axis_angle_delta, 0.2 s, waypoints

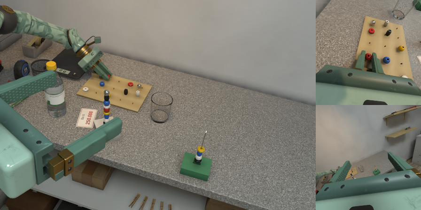R 373 -215 1447, 80 60 -7, 60 -80 -3, 110. L 503 573 924, 66 -41 -63, -53 -85 0, 19. Base. Camera 375 -514 1699, 25 73 -64, 97 -23 11

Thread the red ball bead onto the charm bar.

right position: 0.0 0.0 0.0
left position: 0.0 0.0 0.5; rotation: 0.83 -0.20 0.52 0.1; gripper: 0.9
base: 0.0 0.0 0.0
